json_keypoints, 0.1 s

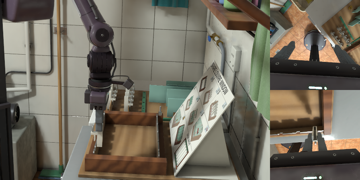R -20 -589 138, 0 0 -100, -70 -71 0, 13. L 482 37 478, 0 0 -100, 0 -100 0, 110. Base. Camera -783 -1547 669, 65 69 -32, 73 -68 4
{"right": {"points": [-20.1, -589.1, 258.0, -8.7, -577.2, 137.9, -31.9, -600.8, 138.0]}, "left": {"points": [482.4, 36.4, 598.2, 482.2, -28.4, 478.2, 482.2, 101.6, 478.3]}, "base": [0.0, 0.0, 0.000]}

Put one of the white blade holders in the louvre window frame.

{"right": {"points": [-20.7, -590.0, 248.1, -13.8, -582.6, 128.1, -27.9, -597.1, 128.1]}, "left": {"points": [481.8, 35.6, 598.5, 481.7, -29.2, 478.4, 481.8, 100.8, 478.6]}, "base": [0.1, 0.0, 0.000]}
